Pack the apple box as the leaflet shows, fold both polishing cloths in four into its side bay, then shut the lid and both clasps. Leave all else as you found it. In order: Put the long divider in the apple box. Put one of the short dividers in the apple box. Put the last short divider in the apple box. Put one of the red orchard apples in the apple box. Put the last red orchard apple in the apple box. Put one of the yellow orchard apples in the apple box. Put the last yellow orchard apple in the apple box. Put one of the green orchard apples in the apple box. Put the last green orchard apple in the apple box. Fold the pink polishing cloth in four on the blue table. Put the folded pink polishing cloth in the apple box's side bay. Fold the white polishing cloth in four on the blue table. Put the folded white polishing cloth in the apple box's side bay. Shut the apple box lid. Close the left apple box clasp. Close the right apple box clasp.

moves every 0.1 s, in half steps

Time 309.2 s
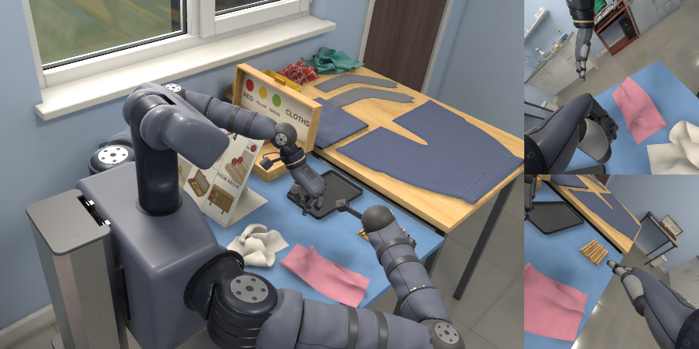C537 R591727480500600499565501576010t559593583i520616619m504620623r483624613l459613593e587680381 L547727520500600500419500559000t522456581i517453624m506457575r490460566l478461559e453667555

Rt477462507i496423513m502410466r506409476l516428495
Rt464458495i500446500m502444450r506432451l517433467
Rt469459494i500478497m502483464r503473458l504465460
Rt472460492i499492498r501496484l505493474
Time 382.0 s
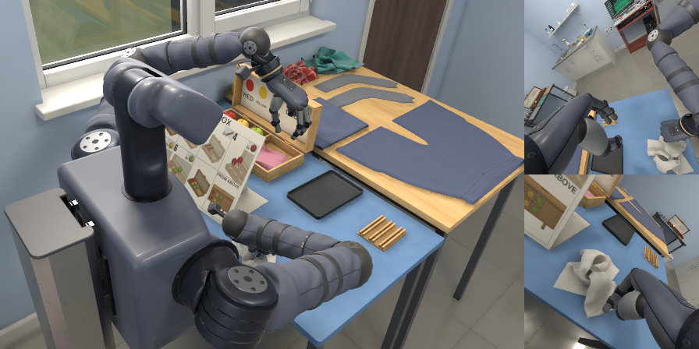C537 R516754501500600500568500573000t508555618i521531616m506545566r490542558l479541553e558684431 L528662519500600500408500539028t515475624i524432626m507432626r490460566l479461560e433640547

Ri503485489m500500498r499501498l500501498
Rt511522488
Rt508502501i499508505
Rt506497502i499512507m500500498r500501499l500501499
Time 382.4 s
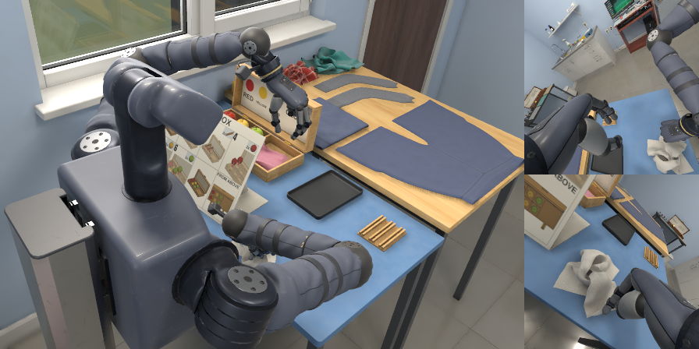C537 R516754501500600500568500573000t508557617i519529615m506547565r490543556l478542551e558684431 L528662519500600500408500539028t515475624i524432626m507432625r490460566l479461560e433640547

Rt506489505i500519510m500500498r500501498l500501498
Rt505486505i501518508m500497500r500499502l501499502
Rt505496502i501503502m500497500r500499502l501499502
Rt507514493i503484490m500498501r500499503l501499503
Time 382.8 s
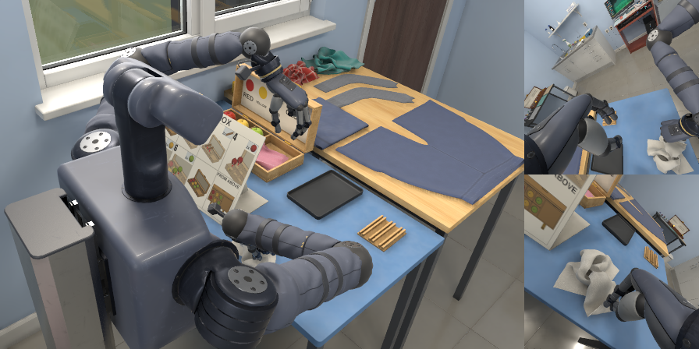C537 R516754501500600500568500573000t509550620i520541622m506545565r490543557l478541552e558684431 L528662519500600500408500539028t515475624i524432626m507432625r490460566l479461560e433640547

R501490499t508520490i504480487r500500501l500500501
R503478497t507514494i503488492m500500499r500500499l500500499e507494496
R503472497t507508498i501495498e509492495
R502472496t507506499i501498499m500500498
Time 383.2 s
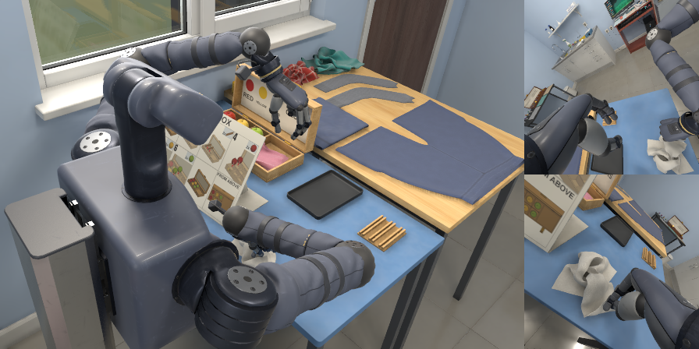C537 R516750500500600500568500573000t508553619i519536619m506545564r490543557l478541552e559683430 L528662519500600500408500539028t515475624i524432626m507432625r490460566l479461560e433640547

R503474497t508506499i501497498
R502474496t506492504i499511504m500499500
R503472497t506495503i499509503m500498503r500499503l501499503
R503472497i500509503m500499504
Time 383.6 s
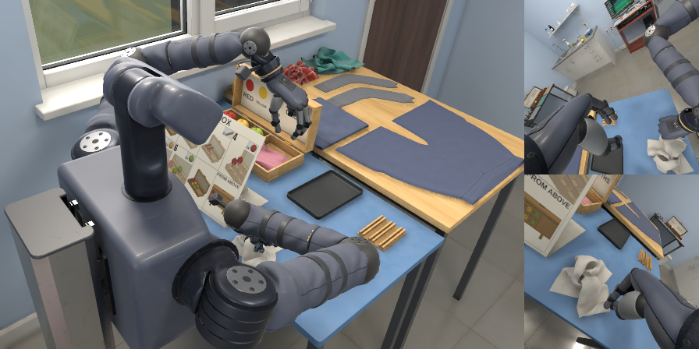C537 R517744500500600500568500573000t508550621i519539620m506544564r490542557l478541552e561680430 L528662519500600500408500539028t515475624i524432626m507432625r490460566l479461560e433640547

R503482497t506496502r500499503
R501494499t505496502
Ri501507503
Rt504496502i501507503
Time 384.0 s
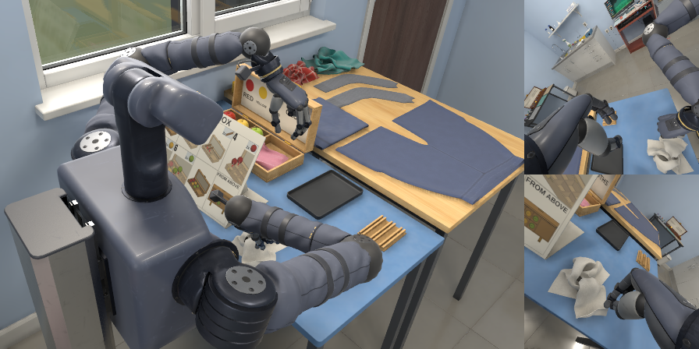C537 R517742499500600500568500573000t509550621i519540620m506544567r490541560l479540554e561678430 L528662519500600500408500539028t515475624i524432626m507432625r490460566l479461560e433640547

Ri501507504m500499501
hold
Rt503496502i501505503
Rt501496501
Rt501494502i501504502m500500502
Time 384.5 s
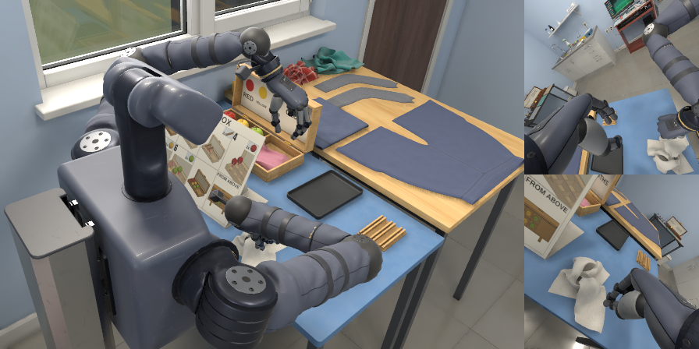C537 R517742499500600500568500573000t509549622i520543623m506544567r490541560l479540554e561678430 L528662519500600500408500539028t515475624i524432626m507432625r490460566l479461560e433640547

Rt501482505i501521506m500497512r500500501l500500501
Rt501463506i503542506m499513540r500500502
Rt500459503i505546502m499543553l501499502
Rt503461497i504539496m501556540r500500502l501498503
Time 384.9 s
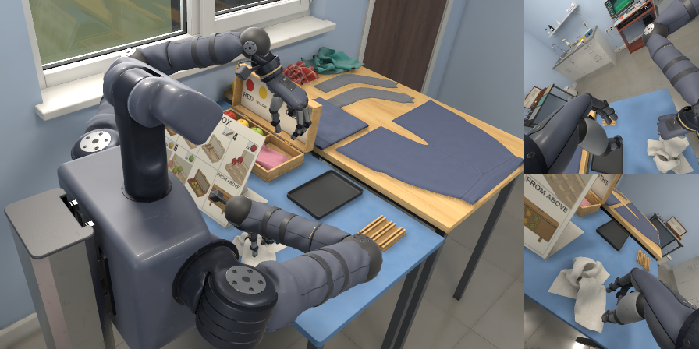C537 R517742499500600500568500573039t509516627i524583629m505556609r490541562l479540556e561678430 L528662519500600500408500539028t515475624i524432626m507432625r490460566l479461560e433640547

Rt504472496m501544516r500500502
Ri500512497m501522502r500500502l500500502
Rm500512500r500500502
Rt501498499i499502499r500500502l500500501
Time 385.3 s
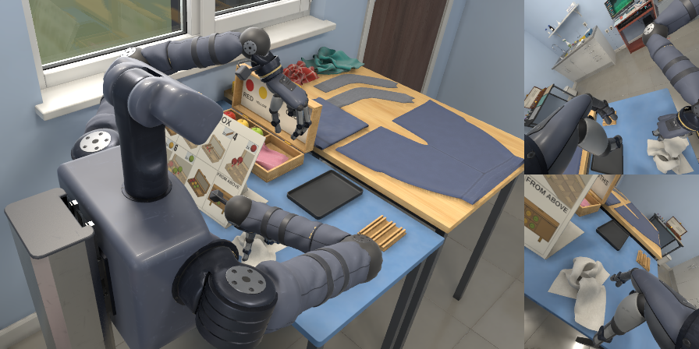C537 R517742499500600500568500573096t513488623i526605625m506602626r490541564l479539558e561678430 L528662519500600500408500539028t515475624i524432626m507432626r490460566l479461560e433640547

Rt501499500l500500501
Rt501511502i499493501m500491500r500499501
R502504496500498500500t501517502i499489501m500489500
R503508494t501515501i499492500m500489500
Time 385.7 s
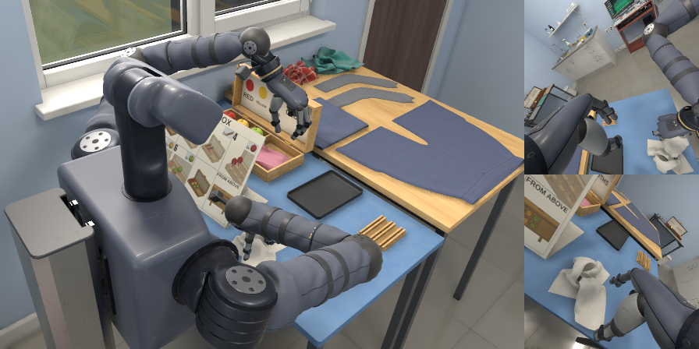C537 R517742499500600500568500573090t514494624i524598627m506600626r490541566l479539559e561678430 L528662519500600500408500539028t515475624i524432626m507432626r490460566l479461560e433640547

R502508493500496500500t500510500i500496498m500489500
R500508494t500510500i500495499m500488500
R500508494500496500500t500513500i500491500m500488500
R503508494i500489500m500488500
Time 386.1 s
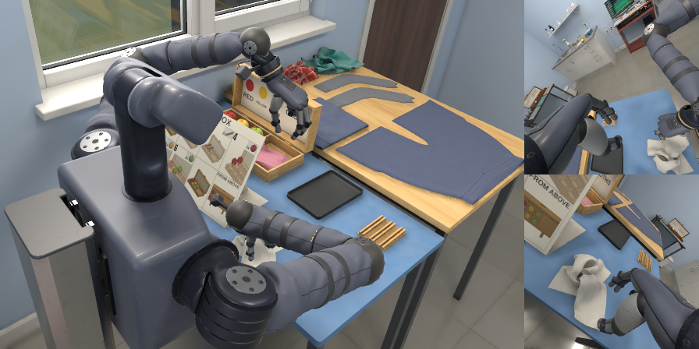C537 R517744498500600500566500575058t515513625i524587626m506583626r490540566l479539559e562679428 L528662519500600500408500539028t515475624i524432626m507432625r490460566l479461560e433640547

R503508494500498500500t500509500i500490500m500488500
R502508493500498500500t500503500i500489500m500494500
R502508493500496500500t500503500i500494500m500495500
R503510494t500500499m500499500
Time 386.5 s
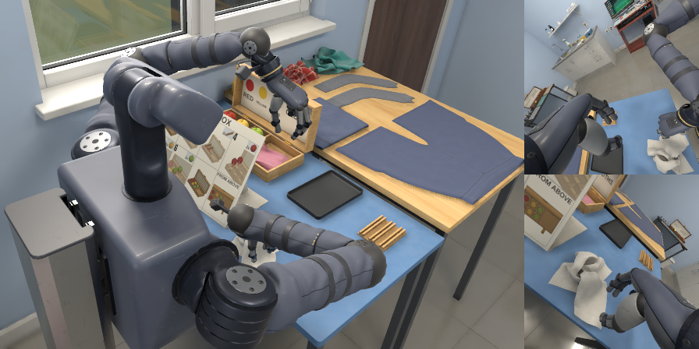C537 R518746497500600500565500576038t515520625i524574626m506573626r490540566l479539559e563679427 L528662519500600500408500539028t515475624i524432626m507432625r490460566l479461560e433640547

R502510496500496500500t500508499i500496499m500494499r500500499
R500508494t500502500i500497500m500499500r500500501
R502508493501498499500t500506499i500495499m500497499r500500499
R502508493501496499500t500498500i500499500m500502500r500500501
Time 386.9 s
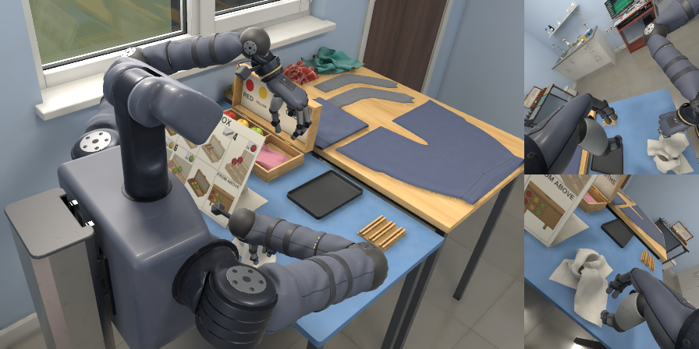C537 R518748496500600500563500578030t515525624i524570625m506569625r490540566l479539559e564680426 L528662519500600500408500539028t515475624i524432626m507432625r490460566l479461560e433640547

R502508496500496500500i500501500
R502508496
R502510496500498500500i500501500
R502512496
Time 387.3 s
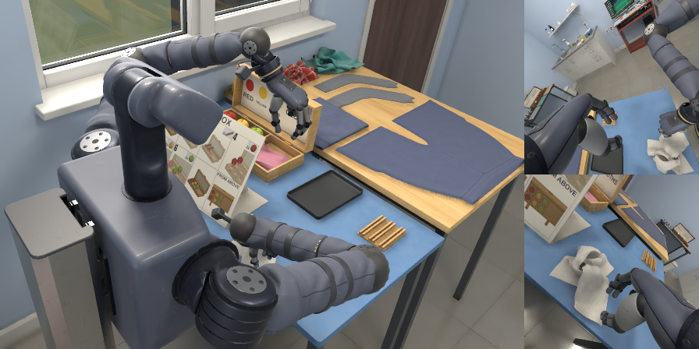C537 R519750495500600500561500579033t515523624i524571625m506571625r490540566l479539559e564681425 L528662519500600500408500539028t515475624i524432626m507432625r490460566l479461560e433640547

R500514497
R501516499
R500516500
R500518500
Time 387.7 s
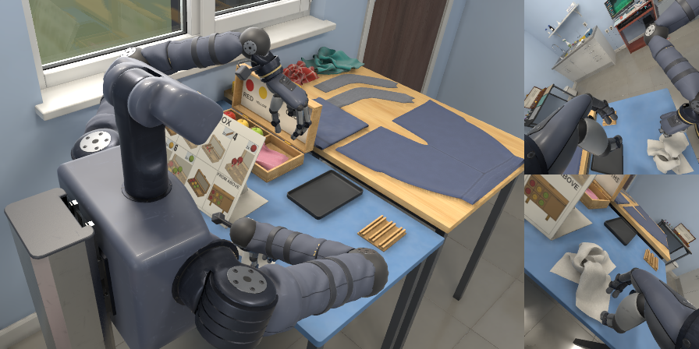C537 R519753494500600500561500579033t515523624i524571625m506571625r490540566l479539559e564682425 L528662519500600500408500539028t515475624i524432626m507432626r490460566l479461560e433640547

R500518500
R500518500
R500516500
R500514500
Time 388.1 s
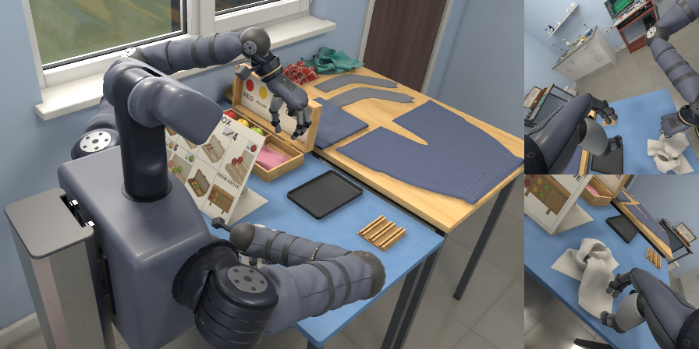C537 R519757494500600500561500579033t515523624i524571625m506571625r490540566l479539559e563684424 L528662519500600500408500539028t515475624i524432626m507432625r490460566l479461560e433640547

hold
hold
hold
R499502499
R500504500
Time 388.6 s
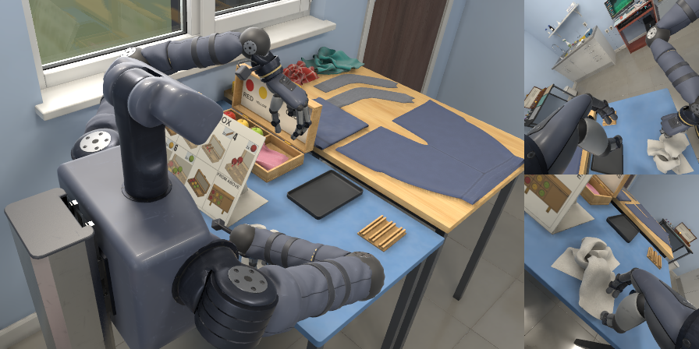C537 R519758494500600500561499579033t515523624i524571625m506571625r490540566l479539559e563685424 L528662519500600500408500539028t515475624i524432626m507432625r490460566l479461560e433640547

R500506500
R500506500
R499506499
R500506500
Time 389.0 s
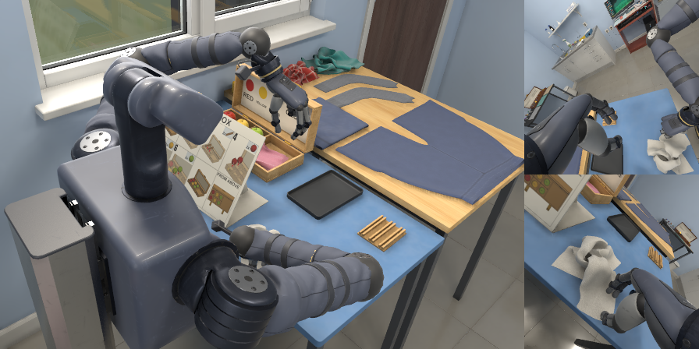C537 R519759495500600500561499579033t515523624i524571625m506571625r490540566l479539559e562685424 L528662519500600500408500539028t515475624i524432626m507432625r490460566l479461560e433640547

R501508499
hold
Rm501500500
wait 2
Rt501500501
R501506499t501504500i500496500m500496500
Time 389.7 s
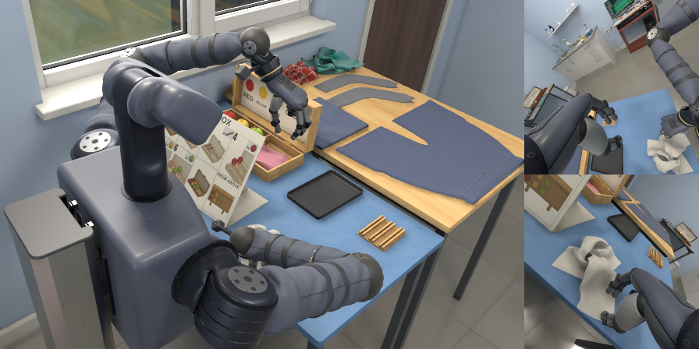C537 R519759495500600500561500579033t515523624i524571625m507571625r490540566l479539559e562685424 L528662519500600500408500539028t515475624i524432626m507432625r490460566l479461560e433640547

hold
Rt500505500i500495500m500495500
Ri500495500m500496500
Rt500504500i500495500m500496500
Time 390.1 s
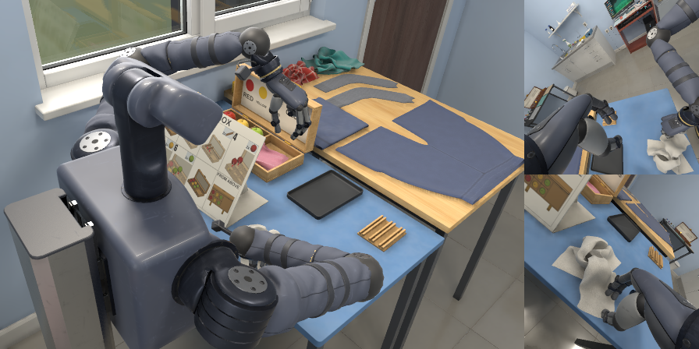C537 R519759495500600500561500579023t515527624i524564625m507565625r490540566l479539559e562685424 L528662519500600500408500539028t515475624i524432626m507432625r490460566l479461560e433640547

R501506499t500504500i500495500m500495500
Rt500505500i500495500m500495500
Ri500495500m500495500
Rt500505500i500495500m500495500
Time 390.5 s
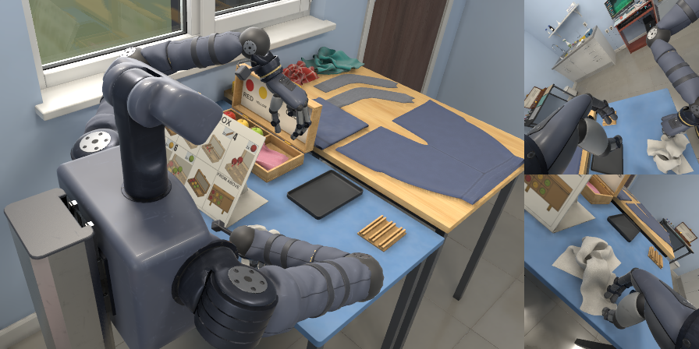C537 R519759494500600500561500579013t514531624i524559626m507558625r490540566l479539559e562685424 L528662519500600500408500539028t515475624i524432626m507432625r490460566l479461560e433640547

Rt501505500i500495500m500495500
R501504499t501505500i500494500m500495500
R501506499t501505500i500494500m499495500
Rt500506500i500494499m499495500
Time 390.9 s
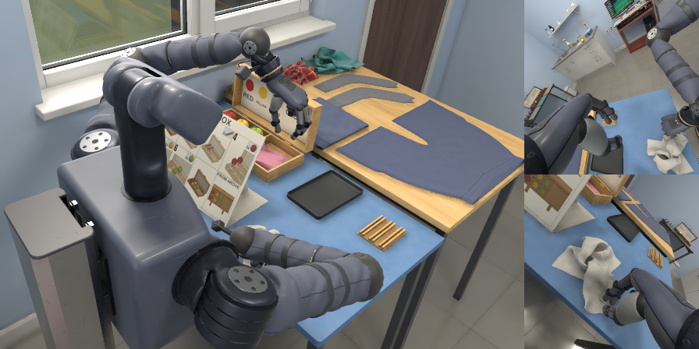C537 R519759495500600500561499579002t515535625i524552626m506553625r490540566l479539559e562685424 L528662519500600500408500539028t515475624i524432626m507432625r490460566l479461560e433640547

Rt500506500i499493499m500495500
Rt500507500m500495500
Rt500508499
R501506499t501516495i498494498m499493497r500500499l500500499
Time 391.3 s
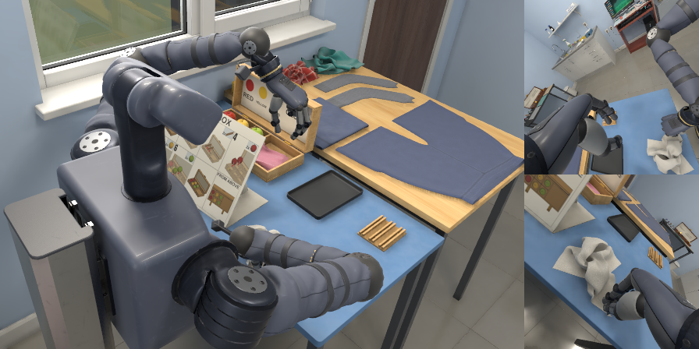C537 R519759495500600500561499579000t515539625i524547625m506548626r490540566l479539559e562685424 L528662519500600500408500539028t515475624i524432626m507432625r490460566l479461560e433640547

Rt503528488i496489495m498488493r500500497l501500498
Rt505538479i494483491m498483488l501500497
Rm497485490r500500497
Rt505535480r500500497l501500497
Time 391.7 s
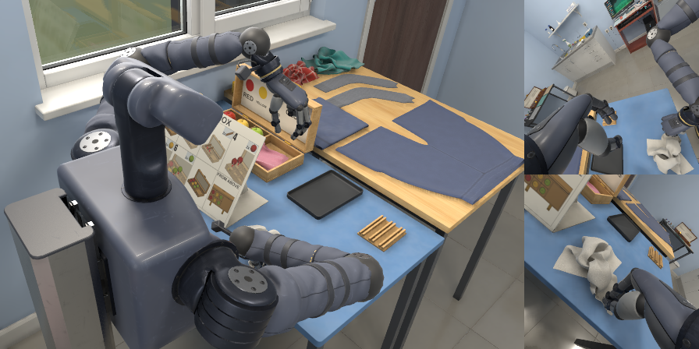C537 R519759494500600500561499579000t515544624i524548625m506544624r490540563l479539556e562685424 L528662519500600500408500539028t515475624i524432626m507432626r490460566l479461560e433640547

Rr500500497
R500506500r500500497l500500498
Rr500500497l500500498
Rl500501498
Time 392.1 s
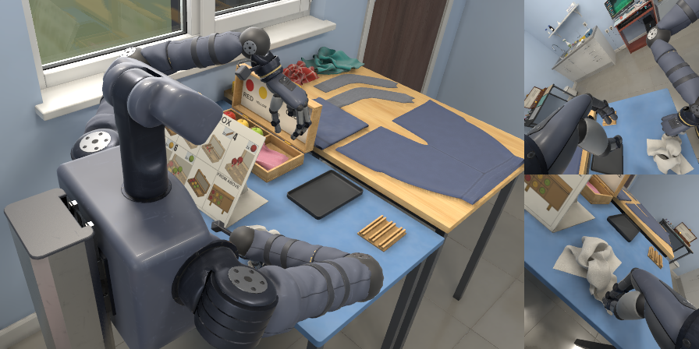C537 R519759494500600501561499579000t515544624i524547625m506544624r491540559l479539553e562685424 L528662519500600500408500539028t515475624i524432626m507432625r490460566l479461560e433640547

Rr500501498l500501498
hold
Rr499501498l500501499
hold
Rr500501499l500501499
Rr500502499l500501499
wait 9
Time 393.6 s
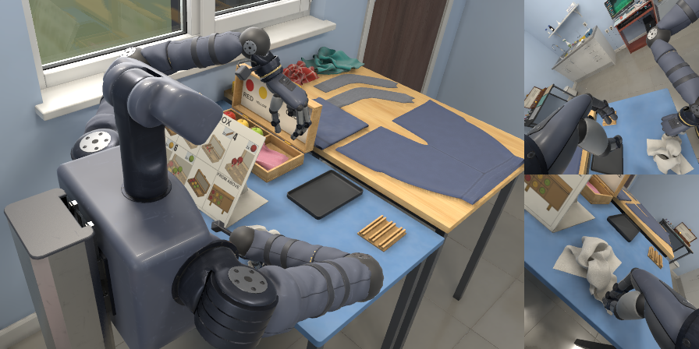C537 R519759494500600500561499579000t515544624i524547625m506544624r490543556l478542551e562685424 L528662519500600500408500539028t515475624i524432626m507432625r490460566l479461560e433640547

R504498499 L489528500t500502500i500497500m500498500
R506490497 L476556498500502500500
R504482499500498500500 L469570499i500498500m500498500
R503480497 L469568499500502500500
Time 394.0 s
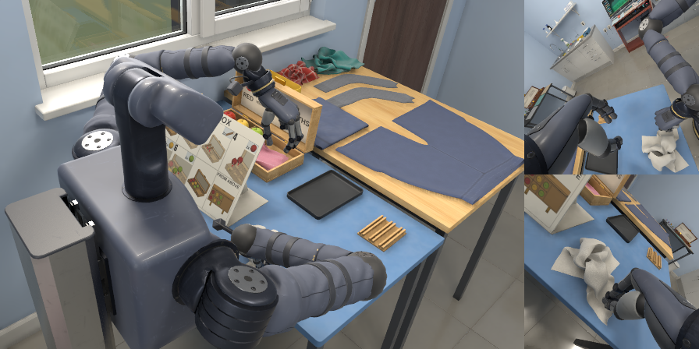C537 R519757494500600500560500580000t515544624i524548625m506544624r490543556l478542551e563684424 L523674518500600500408500540032t515476624i524429626m507429626r490460566l479461560e428644547

R506480497499500501500 L469568496
R507482496 L472566496500502500500
R509484495 L472566496
R512488495500502500500 L470568497500502500500e465518494
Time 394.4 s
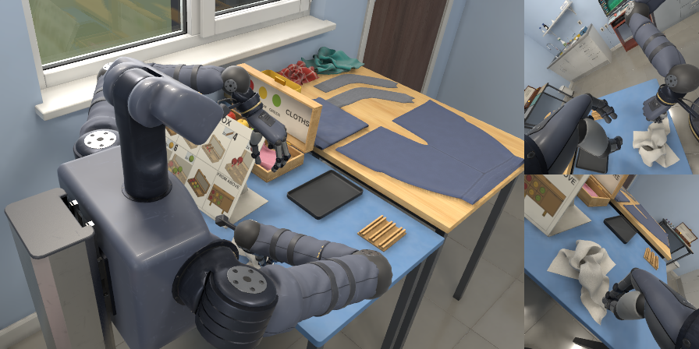C537 R521753493500600500561500580000t515544624i524548625m506544624r490543556l478542551e565681423 L516688518500600500409500541033t515477624i524429626m507429626r490460566l479461560e420651547

R514490495t500498501i500503501m500506502r500499503l501499503 L470568497e465516494
R515492492500504500500r500498506l501498506 L470566497500502500500e469516493
R516492491500504500500t499499499r500498507l501498506 L473568497
R516494491500504500500t499504498i500498499m499501500r500499503l500499503 L478568496
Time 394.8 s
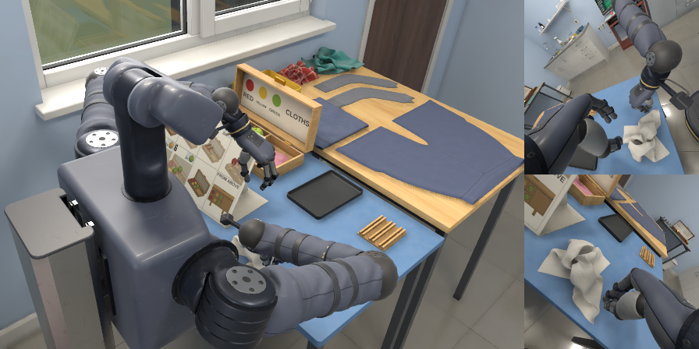C537 R525751492500600500563500578000t516543624i524551626m506549625r490540563l479539557e567680421 L510703517500600500409500542033t515477624i524429626m507429626r490460566l479461560e413654546

R517494492500504500500t499503498l500501500 L480570496499502501500
R516494491500504500500m500501500r500501499l500501499 L482572495
R516494491500504500500r500501499 L483572496
R517494492500506500500r500501499l500500499 L483570496
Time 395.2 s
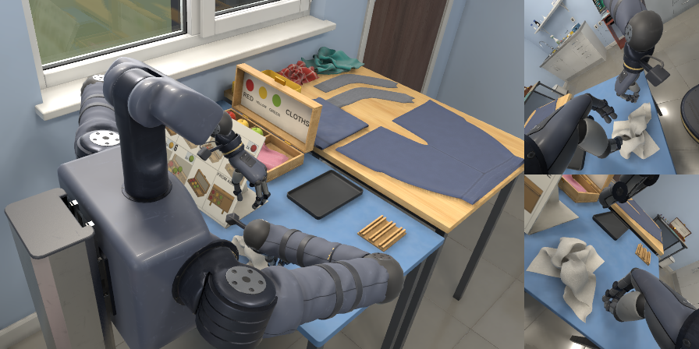C537 R528750490500600500565500576000t516543623i525551626m506548624r490541562l479540556e569679418 L507718516500600500410500543033t515477624i524429626m507429626r490460566l479461560e409659545

R517494492r500500499 L485570495
R516494491500504500500t500502499 L485572495501502499500
R516494491500504500500 L483572496
R516494494500504500500 L483566496
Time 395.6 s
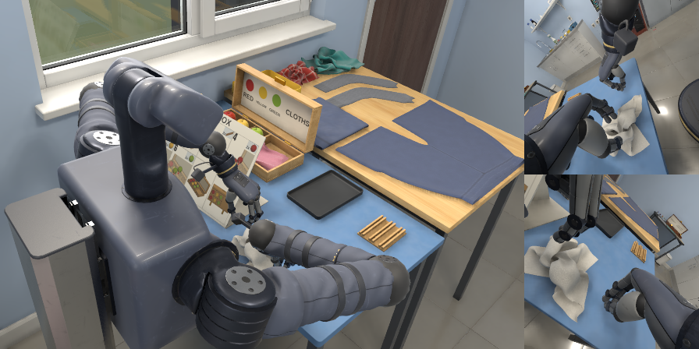C537 R532749488500600500568500574000t516543623i525551626m506549624r490541561l478540555e571678416 L503734515500600500410500544033t515477624i524429626m507429626r490460566l479461560e408663544

R510496496 L489540497
hold
hold
hold
hold
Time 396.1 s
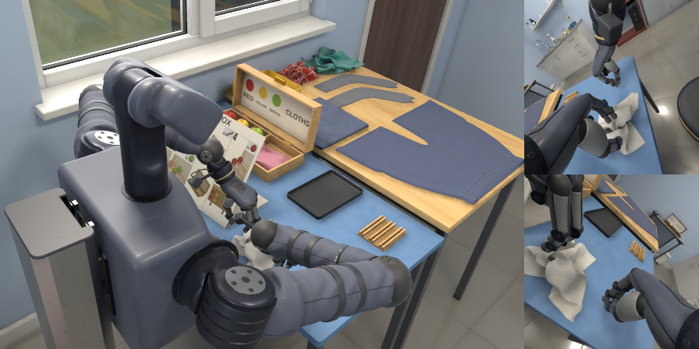C537 R533749488500600500568500573000t516543623i525551626m506549624r490541561l478540555e572677415 L502737515500600500410500544033t515477624i524429626m507429626r490460566l479461560e408665543

R491500505500502500500m499502501 L499496501
R483502511t500496500i501504500m500507501r500500501l501500501 L497494503
R480504513501502499500t499485501i500514501m500516502r500500502l500500502 L496492504
R481504512t500478501i501520501m500520502l500500503 L494492505
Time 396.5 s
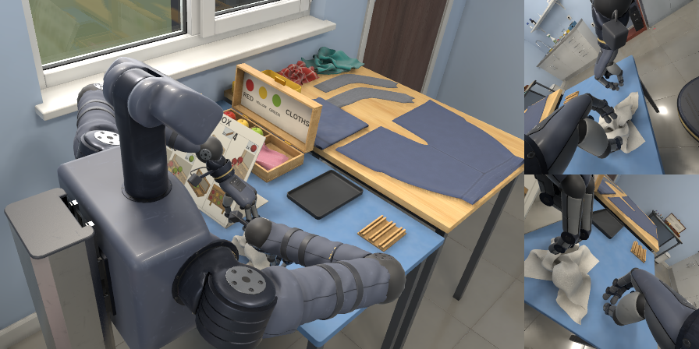C537 R529749490500600501569499572011t515534624i525559626m505560626r490541562l478540557e570678418 L501736516500600500410500544033t515477624i524429626m507429626r490460566l479461560e407664543

R481504512i501516500m500517500r500500502l500500502 L494490505
R481504512501500499500i499510499r500500502l500500502 L496490504
R481504512501502499500t500497500i498504499r500500502 L496492504
R480504510m501501500l500499501 L496492504
